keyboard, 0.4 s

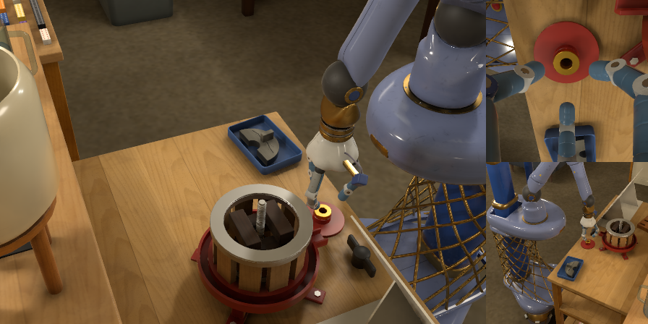R 177 766 754, 0 100 0, -99 0 12, 50, tips 0 -33 146, 29 16 146, -29 17 146. Base. Camera 843, 2 68 74, 100 -3 0

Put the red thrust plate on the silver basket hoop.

> d1 f26 s2
